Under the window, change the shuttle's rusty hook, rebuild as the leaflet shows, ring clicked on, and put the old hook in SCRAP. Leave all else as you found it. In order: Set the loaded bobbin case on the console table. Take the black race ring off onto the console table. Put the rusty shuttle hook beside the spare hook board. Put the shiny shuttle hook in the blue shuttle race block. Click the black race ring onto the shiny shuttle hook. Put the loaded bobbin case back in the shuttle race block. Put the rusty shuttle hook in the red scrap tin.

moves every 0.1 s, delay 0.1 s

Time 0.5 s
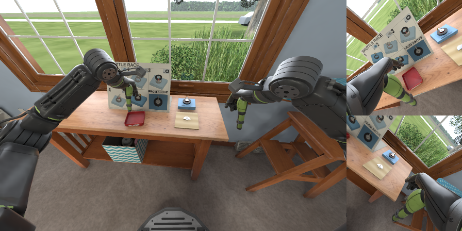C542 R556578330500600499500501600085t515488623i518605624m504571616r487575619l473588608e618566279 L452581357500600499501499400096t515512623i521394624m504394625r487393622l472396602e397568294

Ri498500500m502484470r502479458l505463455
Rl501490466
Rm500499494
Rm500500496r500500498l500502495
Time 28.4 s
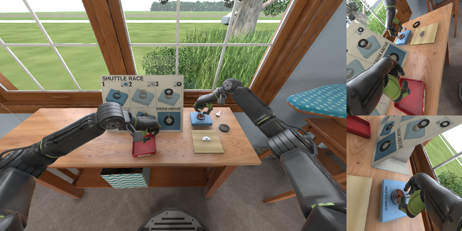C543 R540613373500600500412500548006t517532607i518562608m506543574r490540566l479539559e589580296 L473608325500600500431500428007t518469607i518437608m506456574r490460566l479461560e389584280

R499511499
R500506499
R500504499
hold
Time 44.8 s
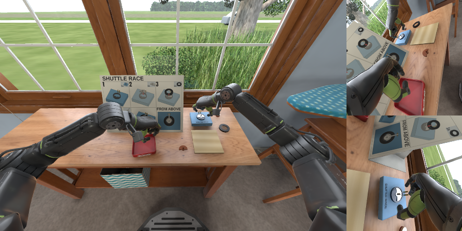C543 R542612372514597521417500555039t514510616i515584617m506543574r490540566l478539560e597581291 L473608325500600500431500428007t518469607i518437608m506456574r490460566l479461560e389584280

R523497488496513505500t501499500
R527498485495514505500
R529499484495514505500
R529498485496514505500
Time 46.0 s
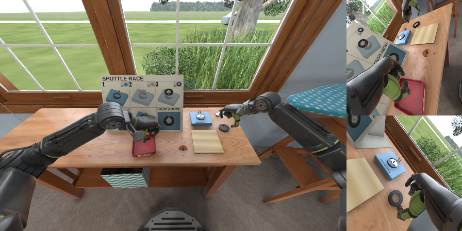C542 R573616362500600500457500590041t515508617i515585618m506543574r490540566l478539560e619582275 L474610331500600500431500427007t518469607i518437608m506456574r490460566l479461560e391586286

R500505499
R499502499
hold
R499500499
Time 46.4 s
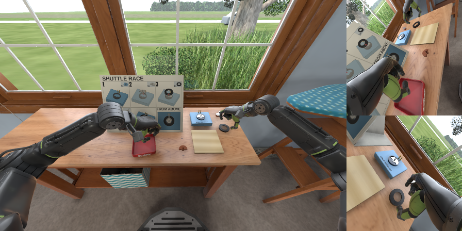C543 R571616356500600500458500591041t515508617i515585618m506543574r490540566l478539560e617580269 L473608325500600500431500428007t518469607i518437608m506456574r490460566l479461560e389584280

hold
hold
hold
R500506499
R500513499
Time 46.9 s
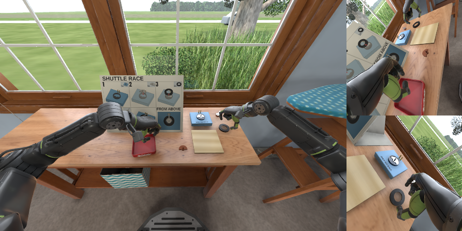C543 R571616356500600500458500591041t515508617i515585618m506543574r490540566l478539560e617580269 L473608325500600500431500428007t518469607i518437608m506456574r490460566l479461560e389584280

R500516499e500503498
R500514499e500501499
R500510499
R500506499
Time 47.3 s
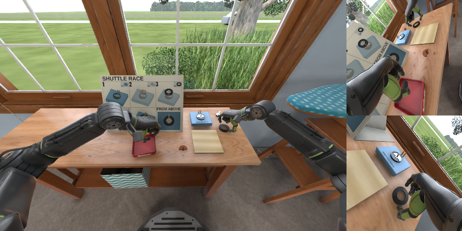C542 R573626361500600500457500590041t515508617i515585618m506543574r490540566l478539560e619584274 L474610331500600500431500427007t518469607i518437608m506456574r490460566l479461560e391586286

R500503499
R499501500t500503496i500495492
R499501500t501505492
R499502499t501505493i500496493
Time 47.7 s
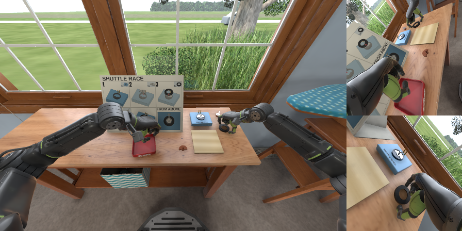C543 R572626356500600500458500591039t515509616i515583616m506543574r490540566l478539560e617582267 L473608325500600500431500428007t517469607i518437608m506456574r490460566l479461560e389584280

R500502499t501505494i501496496
R500502499t501504497i501495498
Rt500501499i500499500
Rt499504500i500496500m500500499r500500499l501500499
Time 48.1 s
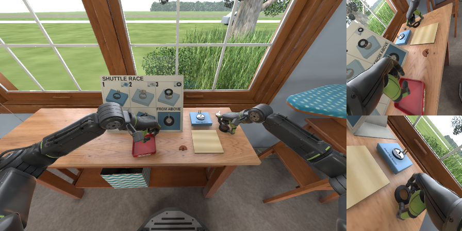C543 R572627356500600500458500591031t516515608i516579608m506543574r490540566l478539560e617583267 L473608325500600500431500428007t518469607i518437608m506456574r490460566l479461560e389584280

Rt499507499i500493499m500500497r500500497l501500497
Rt500504500i501495500
Rt500505499m500500497r500500497l500500497
Rt500506499i501494499m500500497r500500497
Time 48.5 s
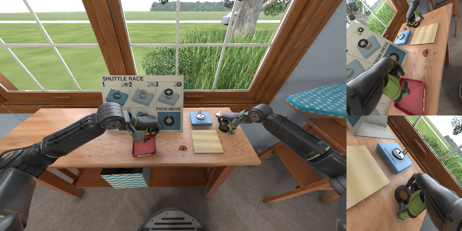C543 R572627356500600500458500591031t516515608i516579608m506543571r490540564l479539557e617583267 L473608325500600500431500428007t518469607i518437608m506456574r490460566l479461560e389584281

R500500499t500507499m500500497l500501498
R500495499i501493499m500500497r500500497l501501498
R500489499
R499480499t500509498i501491498m500500497r500501498l500501498
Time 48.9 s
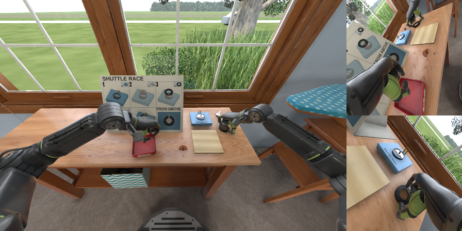C543 R572626356500600500458500591031t516515608i516579609m506543568r490540560l479540555e617583267 L473608325500600500431500428007t517469607i518437608m506456574r490460566l479461560e389584281

R498474500
R494468503500498499500m500501497r500501498l500501498
R488468505500494499500
R480478509500489500500
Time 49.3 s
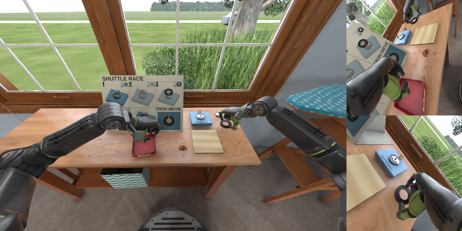C542 R572619362501600500456500590031t516515608i516579609m506544565r490541558l479541553e619582275 L474610331500600500431500428007t518469607i518437608m506456574r490460566l479461560e391586286

R475490513500485500500m500501499r500501499l500501499
R471498515500484500500
R470499514500483500500
R470499514500483500500r499501499
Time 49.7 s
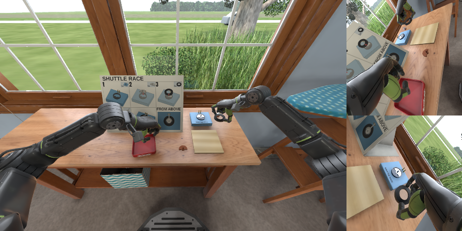C543 R561611362501600500439501580032t516515608i516579609m506545563r490542557l478542551e610580279 L473608325500600500431500428007t517469607i518437608m506456574r490460566l479461560e389584280

R470499515500484500500
R471499514500484500500
R473499513500484500500
R479499510501487500500
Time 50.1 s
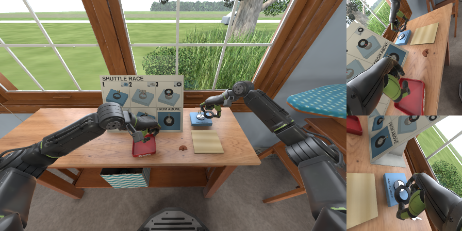C543 R548611368501600499421501561032t516515608i516579609m506545563r490543556l478542551e598580290 L473608325500600500431500428007t518469607i518437608m506456574r490460566l479461560e389584280

R486500506501490500500
R492501504
R494503503
R497503501
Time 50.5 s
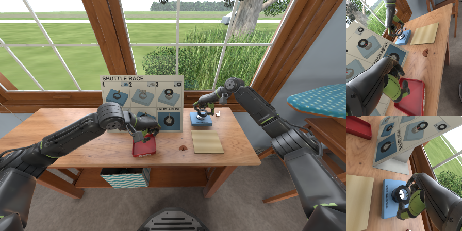C543 R541611372501600500413501549032t516515608i516579609m506545563r490543556l478542551e591579295 L473608325500600500431500428007t518469607i518437608m506456574r490460566l479461560e389584280

R499502500
R500501499
hold
R501499499
